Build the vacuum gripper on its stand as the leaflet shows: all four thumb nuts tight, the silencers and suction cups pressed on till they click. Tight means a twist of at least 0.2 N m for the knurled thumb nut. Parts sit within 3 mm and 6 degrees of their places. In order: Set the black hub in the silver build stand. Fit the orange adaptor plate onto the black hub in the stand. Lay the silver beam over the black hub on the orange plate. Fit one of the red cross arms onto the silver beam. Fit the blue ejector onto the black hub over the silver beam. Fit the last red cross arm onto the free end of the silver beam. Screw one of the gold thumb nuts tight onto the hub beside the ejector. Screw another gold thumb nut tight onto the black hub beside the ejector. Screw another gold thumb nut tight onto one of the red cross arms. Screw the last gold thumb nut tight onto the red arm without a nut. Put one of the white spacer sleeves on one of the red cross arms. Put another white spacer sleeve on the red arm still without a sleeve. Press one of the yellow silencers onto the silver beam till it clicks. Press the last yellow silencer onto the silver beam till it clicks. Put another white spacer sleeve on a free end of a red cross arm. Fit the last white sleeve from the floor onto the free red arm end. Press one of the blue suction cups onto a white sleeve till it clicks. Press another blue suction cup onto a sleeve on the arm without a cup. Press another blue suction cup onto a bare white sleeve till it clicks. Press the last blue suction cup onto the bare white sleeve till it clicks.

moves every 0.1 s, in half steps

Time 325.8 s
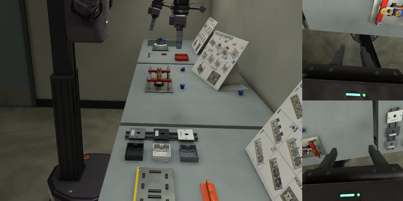C521 R528561571500600500487500401079e457483552 L499565718476597501497500400039e463480766

B450528500
B447530500
B444531500
B442533500
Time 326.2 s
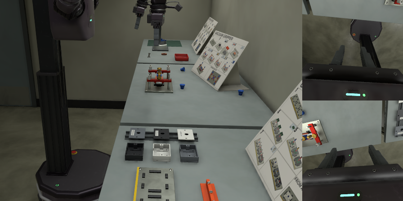C521 R505562586500600500487500401079e435483566 L476566733476597501497500400039e440480780

B440534499
B439534499
B440533500
B442532500
